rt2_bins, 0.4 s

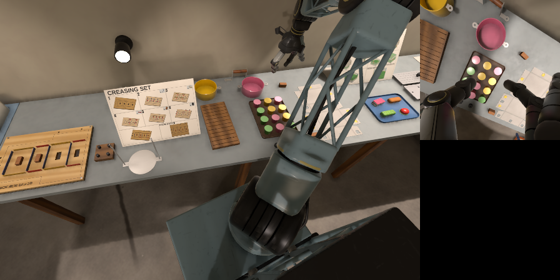R 648 -522 278, 12 1 -99, 17 -99 1, 58, tips 0 -42 175, 30 125 157, 0 40 178, -30 121 160. Base. Head -25 56. Camera 4 173 922, 50 -23 -83, -42 -91 0

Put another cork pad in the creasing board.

0 155 76 80 128 122 91 156 128 128 128 128 128 128 128 128 128 128 128 128 128 128 128 128 128
